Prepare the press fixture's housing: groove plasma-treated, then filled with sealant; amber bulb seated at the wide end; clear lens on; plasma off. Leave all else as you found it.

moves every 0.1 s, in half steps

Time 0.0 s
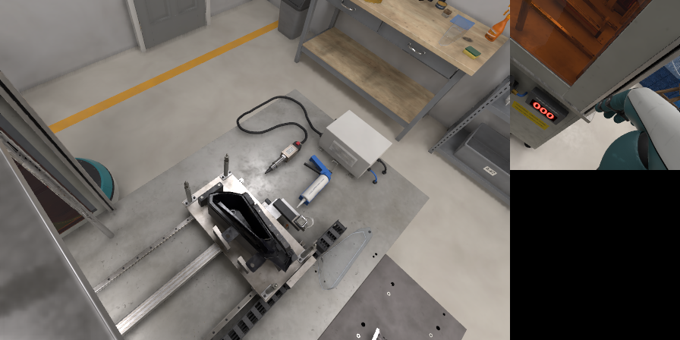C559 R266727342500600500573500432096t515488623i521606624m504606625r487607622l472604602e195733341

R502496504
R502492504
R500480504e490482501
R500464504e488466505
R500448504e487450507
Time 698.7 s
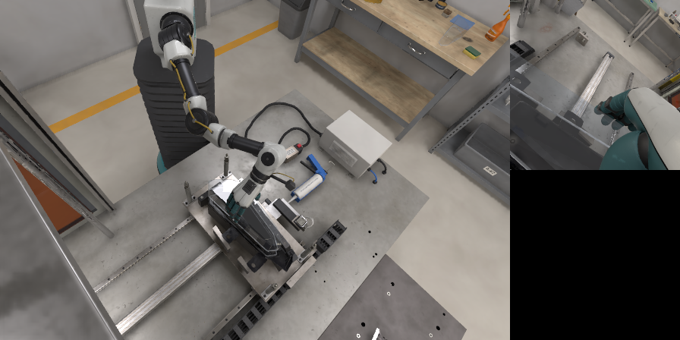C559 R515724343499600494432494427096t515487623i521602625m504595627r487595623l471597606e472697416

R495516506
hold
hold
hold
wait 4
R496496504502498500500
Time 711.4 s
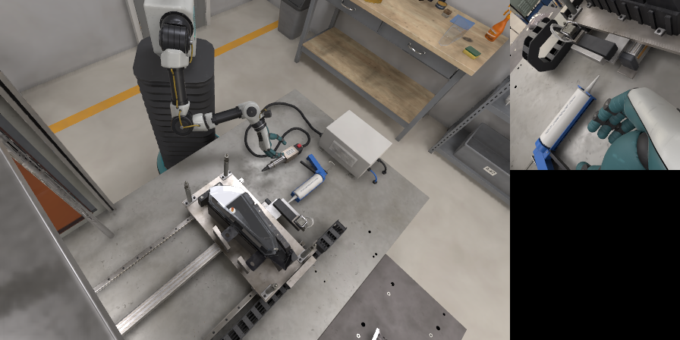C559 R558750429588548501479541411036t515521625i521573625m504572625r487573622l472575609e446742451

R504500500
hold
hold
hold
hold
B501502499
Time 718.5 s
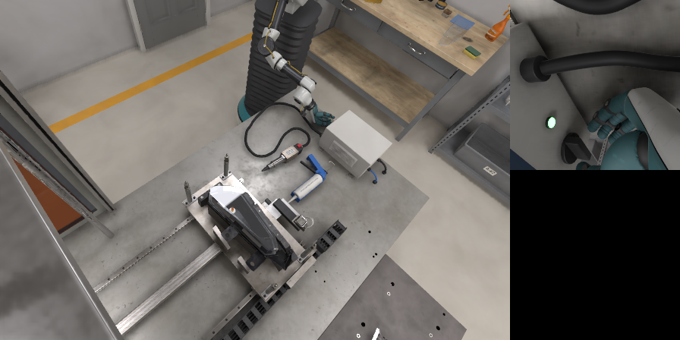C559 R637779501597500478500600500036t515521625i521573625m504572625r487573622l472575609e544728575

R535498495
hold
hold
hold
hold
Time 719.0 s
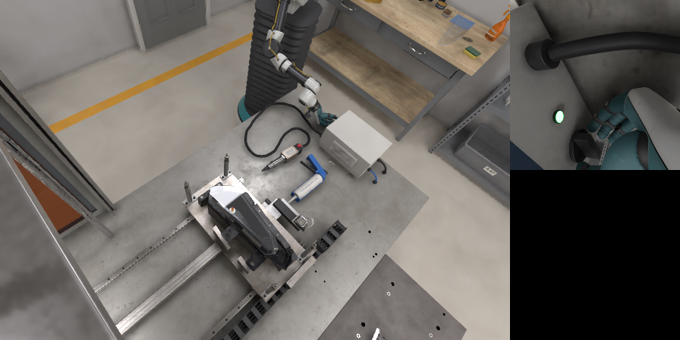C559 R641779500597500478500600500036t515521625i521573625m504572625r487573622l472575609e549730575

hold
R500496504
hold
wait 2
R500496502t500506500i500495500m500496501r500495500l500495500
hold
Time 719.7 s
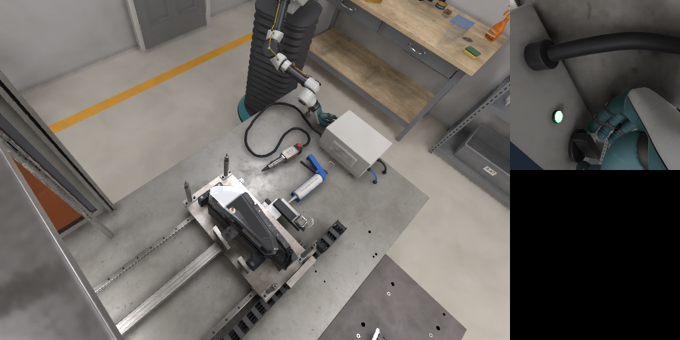C559 R641779500597500478500600500031t515524625i521570625m504571626r487570622l472572609e548730575

Rt500506500i500495500m500495500r500495500l500495500
Rt500505500i500495500m500494500r500495500l500495500
Rt500505500i500495500m500494500r500495500l500495500
Rt500505500i500495500m500494500r500494500l500495500
Rt500505500i500499500m500494500r500494500l500495500
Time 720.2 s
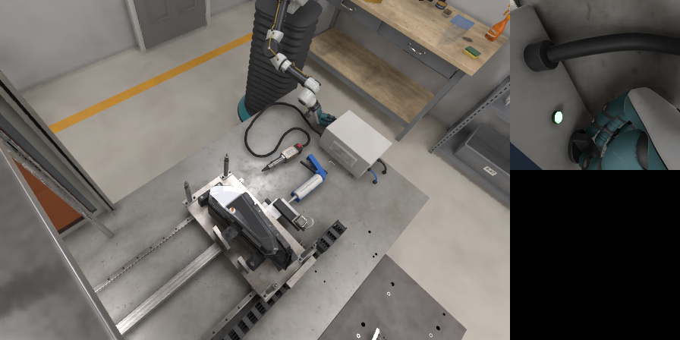C559 R641779500597501478499600500016t515532625i521565626m504562626r487562622l472565609e548730575

Rt500505500m500494500r500494500l500495500
Rt500505500m500494500r500494500l500495500
Rt500501499m500494499r500494500l500495500
Rt501506498i500495499m500498499r500497500l500496500
Rt502518493i500488497m501495497
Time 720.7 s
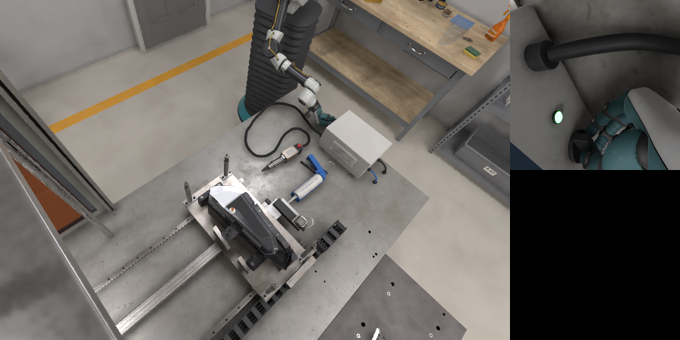C559 R641779500597500478499600500011t515535624i521565626m504557626r487554622l472557609e548730575

Rt503529487i500483494m501492495
Rt504532485i500480493m501491495
hold
hold
Rt503530486i498479492
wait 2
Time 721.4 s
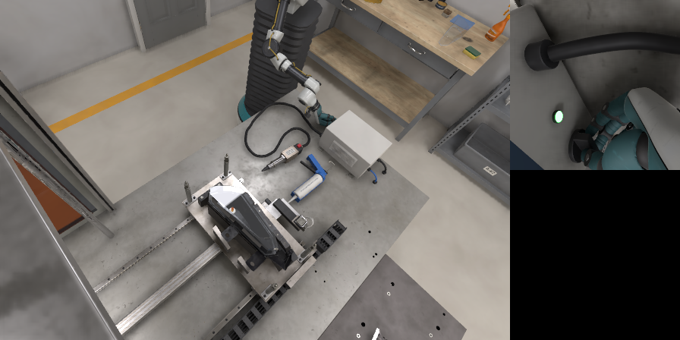C559 R641779500597501477499600500009t514537624i520565626m504557625r487554622l473557609e548730575

hold
R500496504491500509500
R500496504480498520500
R500494504473498528500
R500494504471500530500
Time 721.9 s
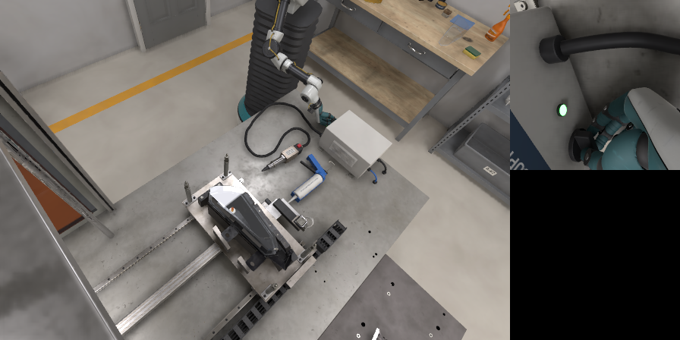C559 R641778500597511478486598488008t516538624i520566626m504556625r487554622l473557609e549732577

R500496502471500530500
R500496502469500529500
R500496502471500530500
R500496502471502532500
R500496502471502532500
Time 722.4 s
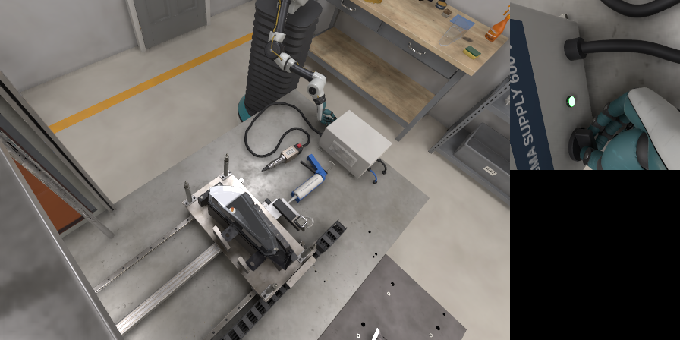C559 R641778500592529473463586466008t517538624i519566626m504556625r487554622l473557609e553736583

R500496502469500531500t501528487i501477491m500492496
R500496502469500529500
R500496502471500530500
R502494502471500530500
R502494502471500530500
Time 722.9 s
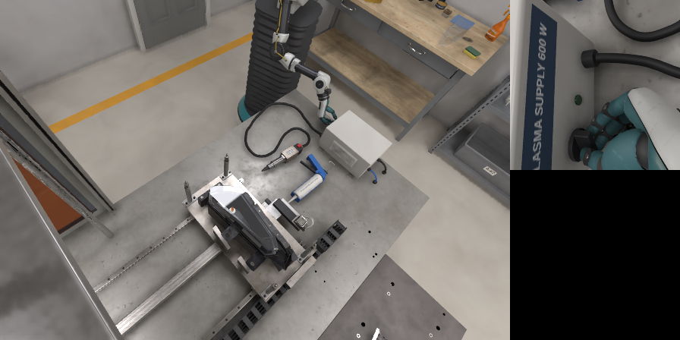C559 R641778500583544465444565448008t517538624i520566626m504556625r487554622l473557609e561741589

R502496502469500529500
R502496502471500530500
R502496502471498530500t500529487i500478492
R502496502471498530500
R502496502469498529500
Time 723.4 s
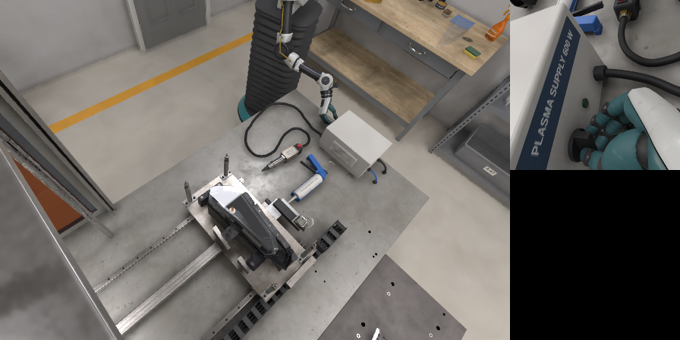C559 R641778500572553455432538437009t516537624i521566626m504556625r487554622l473557609e568744595

R502496502471500530500
R502496502471500530500
R504496504471500530500
R504498504471498530500
R504498504473498528500
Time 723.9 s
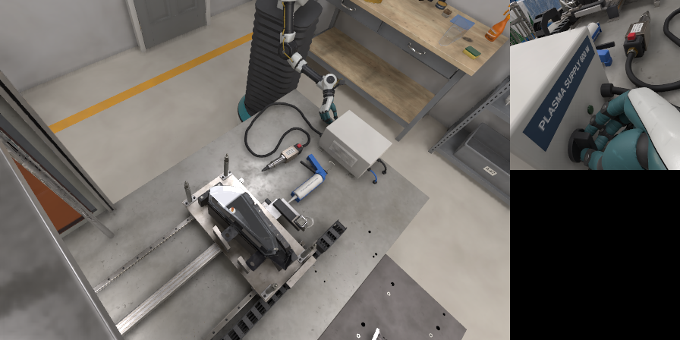C559 R641778500556557440426502432009t515537624i522565626m504556625r487554622l473557609e574744599

R502498502482498518500
hold
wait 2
Rt500516494i499489496m500496498
Rt501500500i500501500m500499500
Rt500498500i500502500m500502500r500502500l500502500
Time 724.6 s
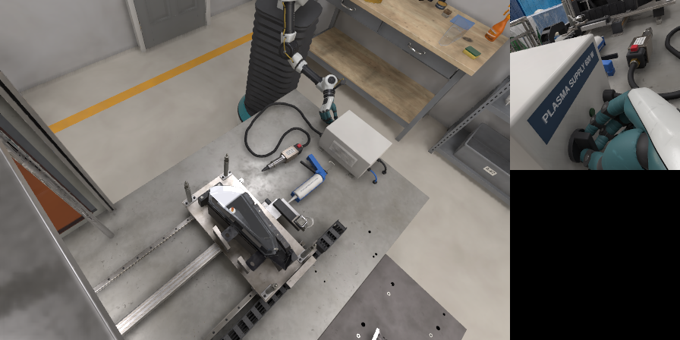C559 R641778500553556437427494432011t516536625i522566626m504557626r487554622l473557609e576744600

Rt500496500i500504500m500504500r500505500l500505500
Rt500489500i500510500m500511500r500511500l500512500
Rt499489500i500510500m500511500r500509499
Rt500493500i499503500m500507500r500509500l500508500
Rt500499500i499495500l500504500
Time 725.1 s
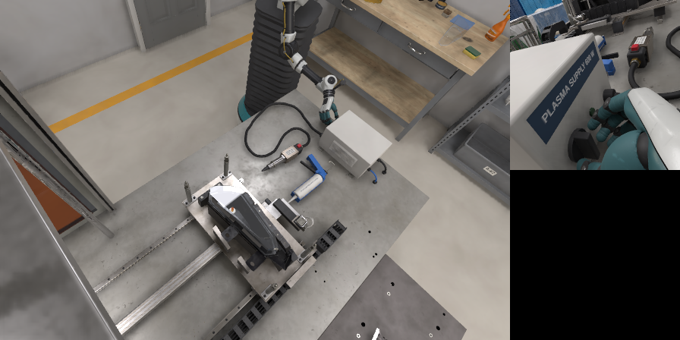C559 R641779500554557437427494432032t515524624i521574626m504568625r487567622l473570609e575744600

Ri499493500
hold
hold
R484470521t500495500i500504500m500505500r500506500l500505500
R468442541498500502500t500483500i500517500m500515500r501512500l500517500
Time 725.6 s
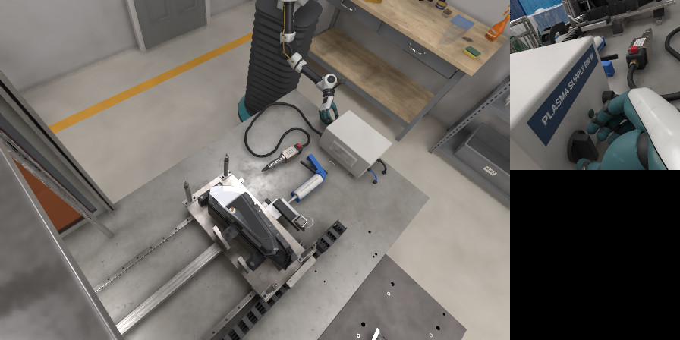C559 R640776502554557437427494432034t515523625i521571626m504571626r487572622l473574610e574745600

R455424554t500480500i500520499m500515500r500518500l500517500
R455424554m500515499r500516500
R455424550m500508500l500504499
R460426547m500505500l500503499
R473450532
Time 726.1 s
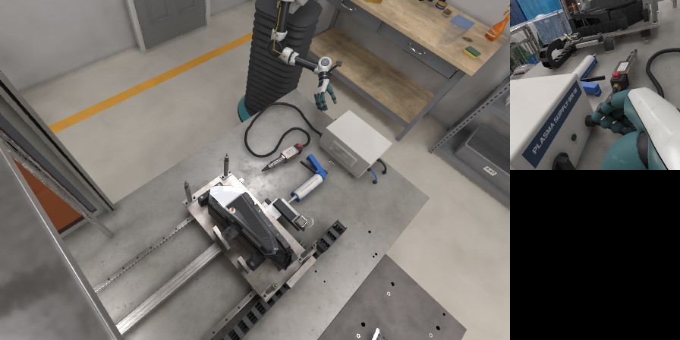C559 R629759514553556437427493432070t515505625i521589625m504589625r487590622l473591609e560748607

R489476515
hold
hold
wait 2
R502496502
R502496500
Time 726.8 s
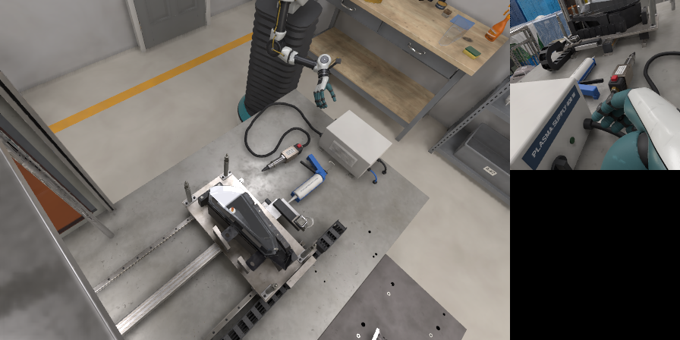C559 R628758514553556437427493432070t515504625i521589625m504590625r487590622l473592608e558748608

hold
hold
hold
hold
hold
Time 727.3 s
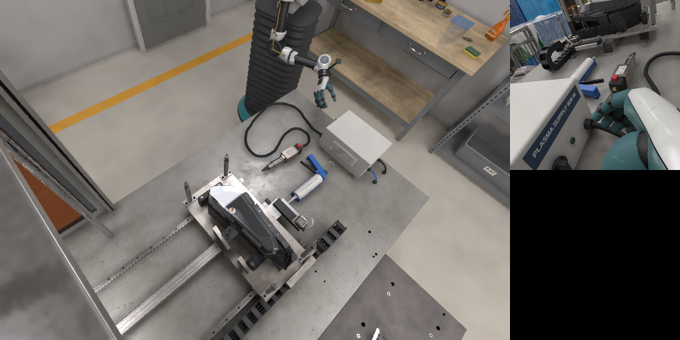C559 R629757514553556437427493432070t515504625i521589625m504590625r487590622l473592608e559748608

hold
hold
R502498502
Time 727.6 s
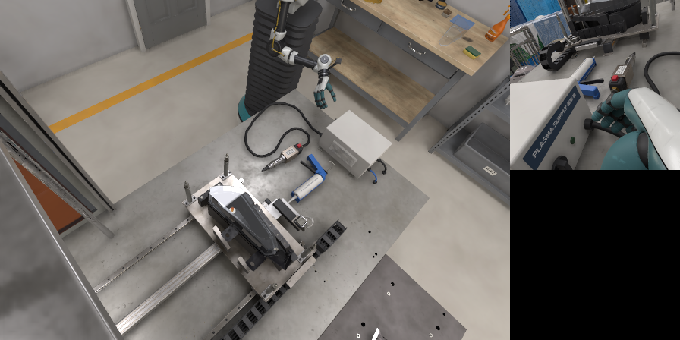C559 R629757514553556437427493432070t515504625i521589625m504590625r487590622l473592608e559748608

done
